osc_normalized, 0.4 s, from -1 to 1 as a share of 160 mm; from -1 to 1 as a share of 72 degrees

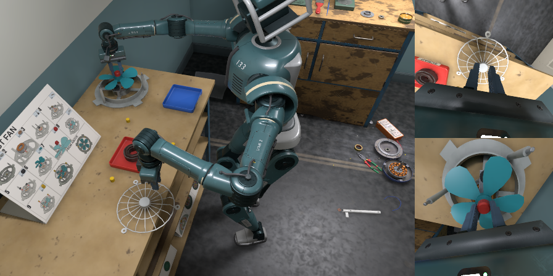R 638 -293 113, 0 -1 -100, 98 19 0, 26. L 428 366 149, 0 0 -100, 20 98 0, 20. Base. Camera 286 989 1065, -3 -66 -75, -100 7 -2

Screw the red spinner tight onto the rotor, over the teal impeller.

[0.000, 0.000, 0.000, 0.004, -0.003, -0.636, 1.00, 0.000, 0.000, 0.000, 0.000, 0.000, 0.000, 0.64, 0.000, 0.000, 0.000]
